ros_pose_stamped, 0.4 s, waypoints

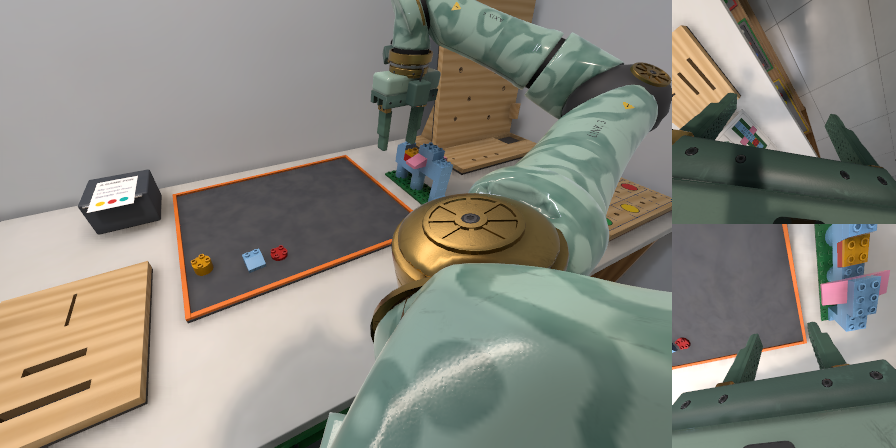R 247 -625 166, 1 -2 -100, -72 -70 1, 57. L 511 110 236, 1 0 -100, 0 100 0, 110. Base. Head -73 39. Camera 207 -82 389, 23 -74 -64, -96 -29 0
right_pose: {position: {x: 0.2473, y: -0.6249, z: 0.1665}, orientation: {x: 0.921, y: -0.390, z: 0.010, w: 0.009}}
right_gripper: {position: 0.0572}
left_pose: {position: {x: 0.5106, y: 0.1101, z: 0.2359}, orientation: {x: -0.001, y: 1.000, z: -0.001, w: 0.003}}
left_gripper: {position: 0.1100}
base: {forward: 0.0000, left: 0.0000, turn_left: 0.000}
head: {pan: -1.273, tilt: 0.688}

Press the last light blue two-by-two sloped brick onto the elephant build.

right_pose: {position: {x: 0.3400, y: -0.5173, z: 0.1298}, orientation: {x: 0.926, y: -0.377, z: 0.009, w: 0.003}}
right_gripper: {position: 0.0419}
left_pose: {position: {x: 0.5105, y: 0.1101, z: 0.2360}, orientation: {x: -0.001, y: 1.000, z: -0.002, w: 0.003}}
base: {forward: -0.0002, left: 0.0000, turn_left: 0.000}
